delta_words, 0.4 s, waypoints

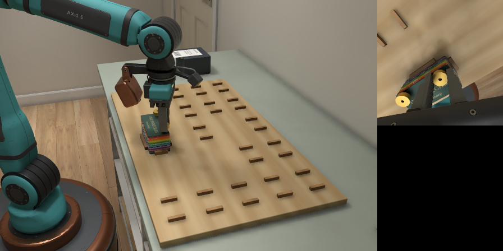R -64 475 855, 0 100 0, -9 0 -100, 23. Camera 565, 0 49 87, 100 0 0

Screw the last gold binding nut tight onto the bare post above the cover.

R right 0 ccw 2 open 15
